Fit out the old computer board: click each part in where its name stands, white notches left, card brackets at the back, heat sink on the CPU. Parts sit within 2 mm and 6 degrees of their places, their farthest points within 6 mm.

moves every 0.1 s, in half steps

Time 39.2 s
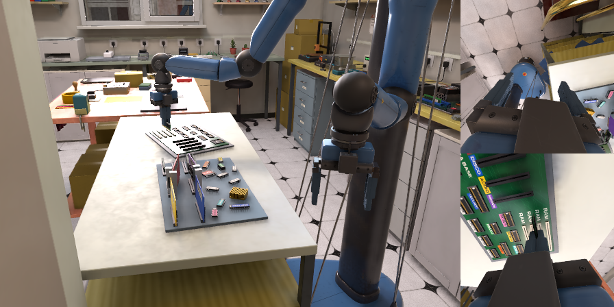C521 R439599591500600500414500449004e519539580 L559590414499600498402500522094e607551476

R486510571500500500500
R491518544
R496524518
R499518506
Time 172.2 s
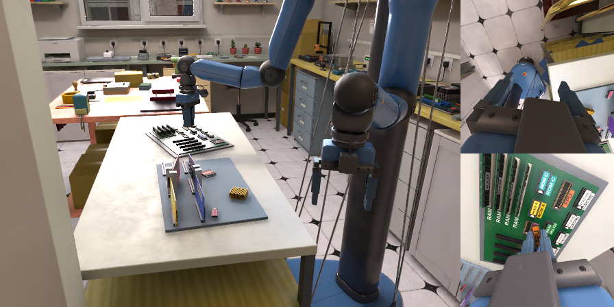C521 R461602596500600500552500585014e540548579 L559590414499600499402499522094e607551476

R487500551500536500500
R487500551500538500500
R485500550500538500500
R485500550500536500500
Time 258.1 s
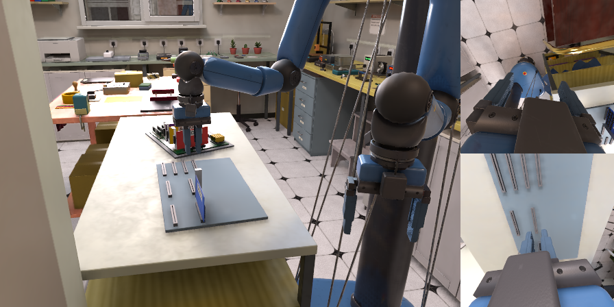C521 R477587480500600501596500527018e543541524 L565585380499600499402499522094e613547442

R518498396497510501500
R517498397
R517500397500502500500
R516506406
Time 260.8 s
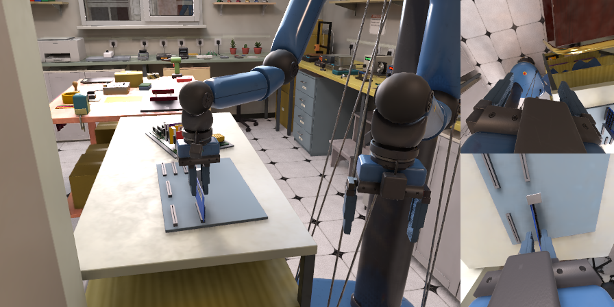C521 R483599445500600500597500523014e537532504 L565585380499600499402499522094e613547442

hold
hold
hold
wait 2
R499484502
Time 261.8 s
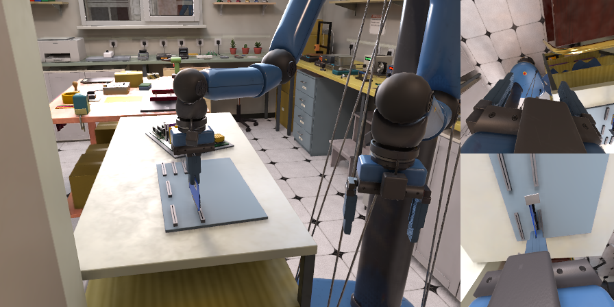C521 R479592448500600500595500530001e535532505 L565585380499600499402499522094e613547442

R436476557500466500500
R435480566500462500500
R439482571500462500500
R448482576500462500500
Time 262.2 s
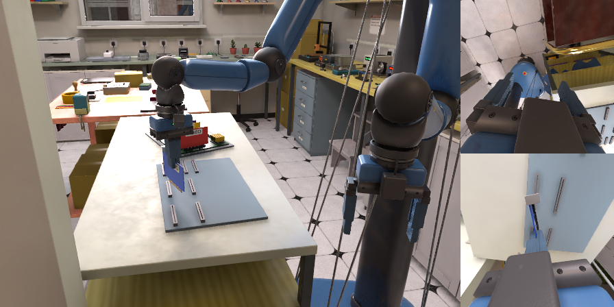C521 R465587462500600500583500555001e529531510 L565585380499600499402499522094e613547442

R455480580500462500500
R460480583500462500500
R464480584500462500500
R469482587502464501500
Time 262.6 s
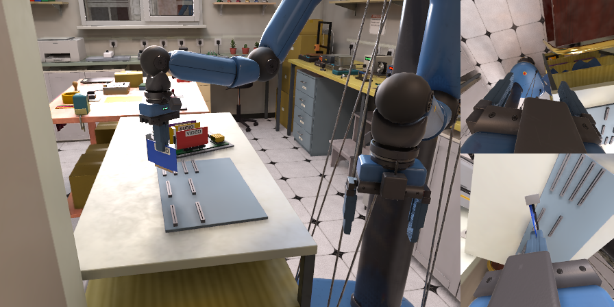C521 R455583481500600499564500577001e526532518 L565585380499600499402499522094e613547442

R474482587502464501500
R479480591500462500500
R485480592500462500500
R491482591502462501500
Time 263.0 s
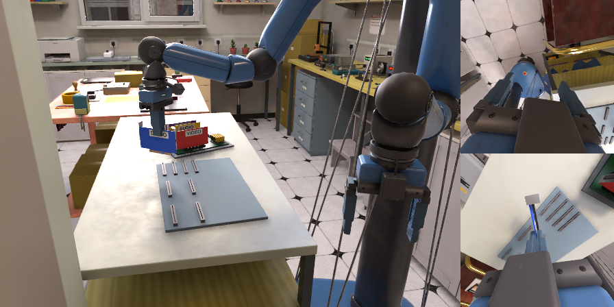C521 R450579501500600499539501592001e525534526 L565585380499600499402499522094e613547442

R495482591502462501500
R499480592500462500500
R504480592500462500500
R509482591503462499500
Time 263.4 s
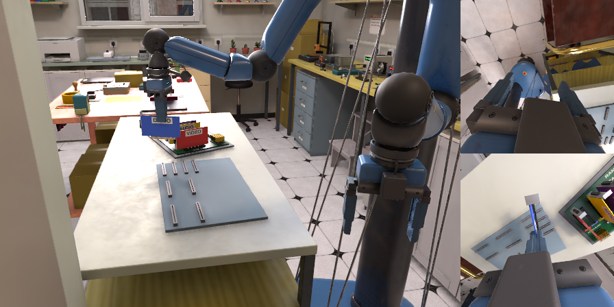C521 R450575521500600499511501599001e527536534 L565585380499600499402499522094e613547442

R515482589503464499500
R519482587501464503500
R523484585500464507500
R528490584502464508500
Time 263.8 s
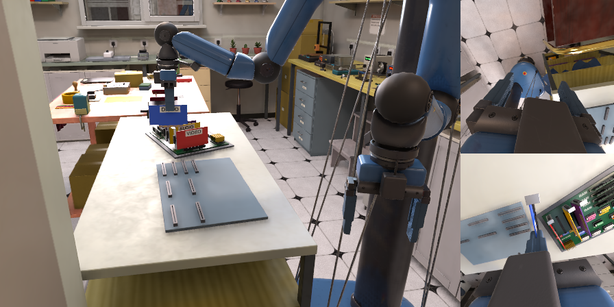C521 R454571541497600499483500599001e531538541 L565585380499600499402499522094e613547442

R533496579505464508500
R537502573505466503500
R537512565504470500500
R530540547501478494500
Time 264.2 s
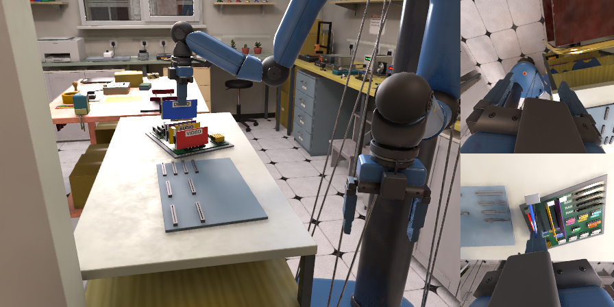C521 R461572557494600501459497591001e539541546 L565585380499600499402499522094e613547442

R524566529499484490500
R517574518501490491500
R510570514500494496500
R507554507
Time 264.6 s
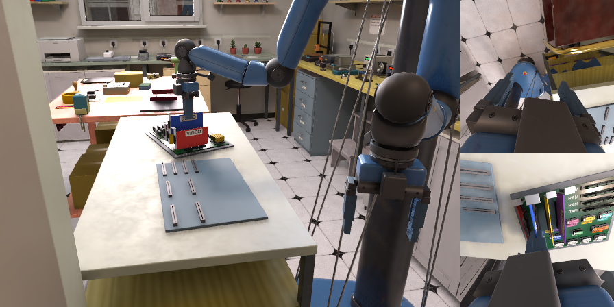C521 R465587562500600500450500587001e542542546 L565585380499600499402499522094e613547442

R505534503500498500500
R503518502
R502508501
R500502500
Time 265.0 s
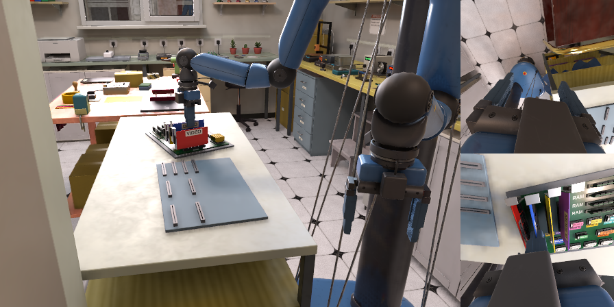C521 R466593563500600500450500586001e544543546 L565585380499600499402499522094e613547442

hold
hold
R500506500
R500516500
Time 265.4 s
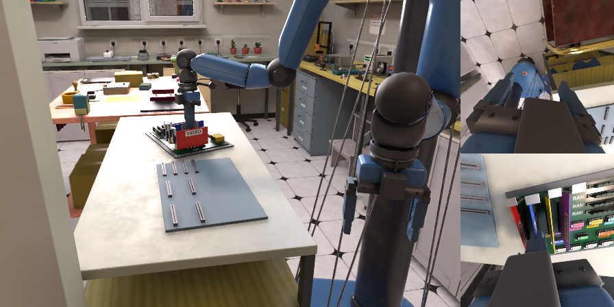C521 R466593563500600500450500586001e544543546 L565585380499600499402499522094e613547442

R500520500
R500518500
R502512501
hold
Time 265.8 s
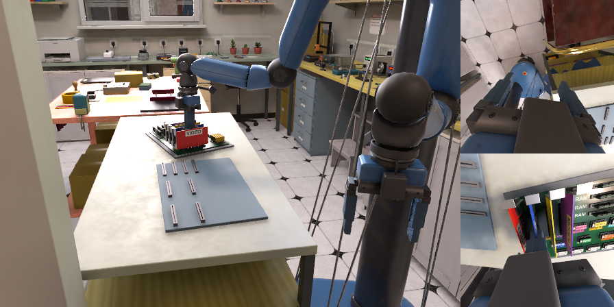C521 R466597563500600500450500586001e544543546 L565585380499600499402499522094e613547442

hold
R500524500
R500542500
R500546500
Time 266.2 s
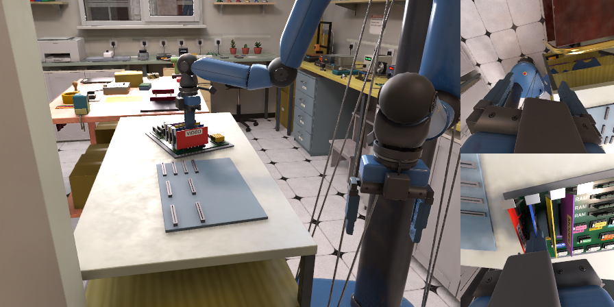C521 R466597563499600500450499586001e543542547 L566585380499600499402499522094e613547442

hold
hold
hold
R502534501
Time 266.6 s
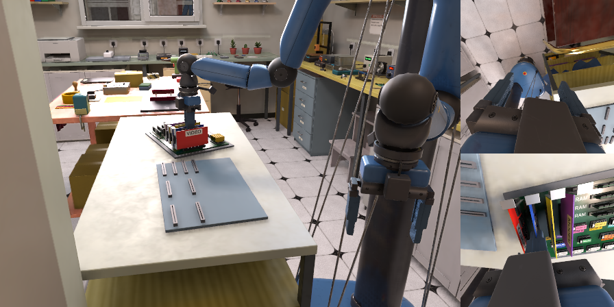C521 R466597563499600500450499586001e543542547 L566585380499600499402499522094e613547442

R502526501
R500516500
R500508500
R500504500
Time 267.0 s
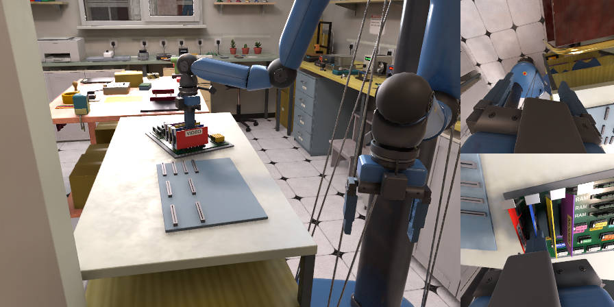C521 R466597563500600500450500586001e544543546 L565585380499600499402499522094e613547442

R500498500
R500496500
R500494500
hold
hold
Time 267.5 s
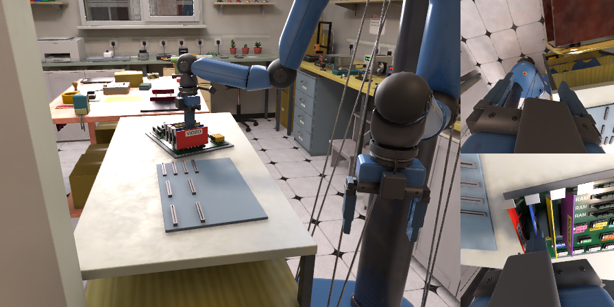C521 R466597563500600500450500586001e544543546 L565584380499600499402499522094e613547442

hold
hold
hold
R500494500501500498513
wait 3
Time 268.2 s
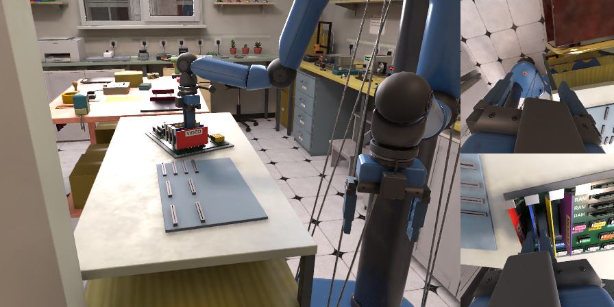C521 R466596563500600500450500586013e544543546 L565584380499600499402499522094e613547442

hold
hold
R502494501
R502478501
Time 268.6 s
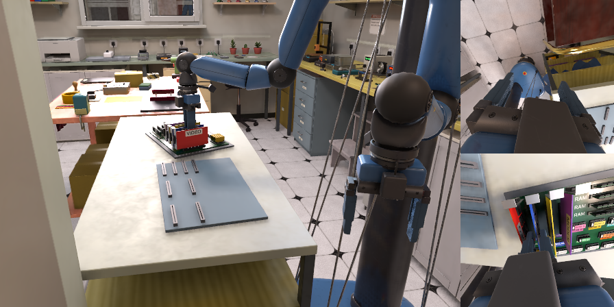C521 R466596563500600500450500586014e544543546 L565585380499600499402499522094e613547442

R510466499501500503500
R524458496501500506500
R547454489500500507540
R569452484501500510540
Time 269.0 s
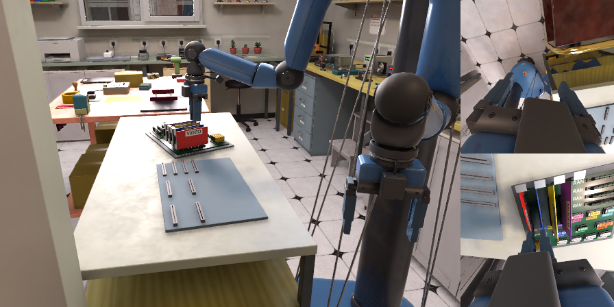C521 R473586561495600501450497586014e550544545 L565585380499600499402500522094e613547442

R584450482504500512540
R589446482504500512540
R580448481503500511540
R566456485501500510540
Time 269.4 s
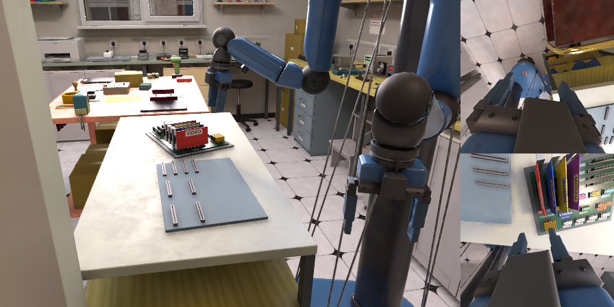C521 R491574557486599503450490586054e570547541 L565585380499600499402499522094e613547442

R551466490500500507540
R538476493501500503533
R522484495
R511492497500500500500
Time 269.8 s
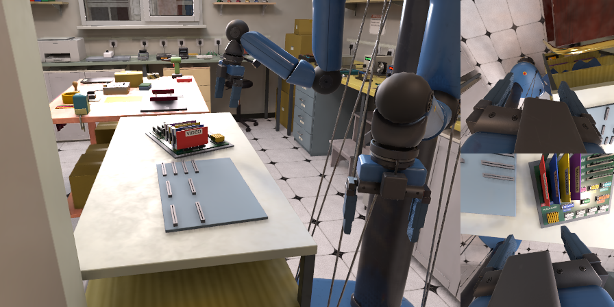C521 R498569556483598504451488586094e578546539 L565585380499600499402499522094e613547442

R506498499
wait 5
R500498500
hold
hold
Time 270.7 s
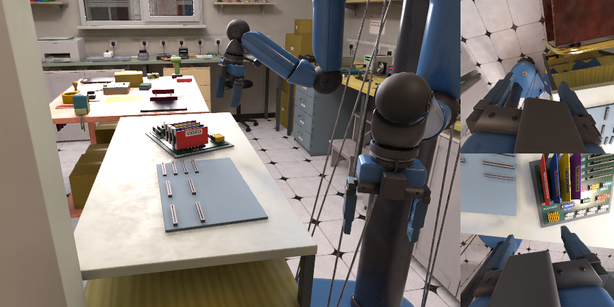C521 R499569556483599504451488586094e579546539 L565585380499600499402499522094e613547442

hold
hold
hold
hold
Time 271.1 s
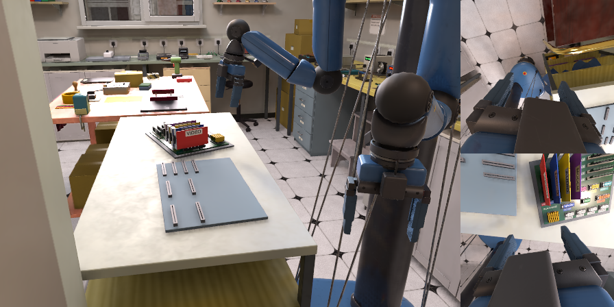C521 R499569556483598504451488586094e579546539 L565585380499600499402499522094e613547442

hold
hold
hold
hold
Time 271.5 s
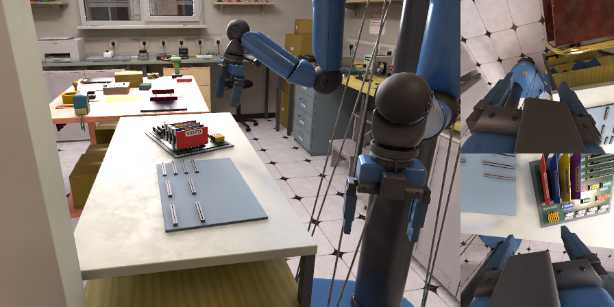C521 R499569556483598504451488586094e579546539 L565585380499600499402499522094e613547442

done
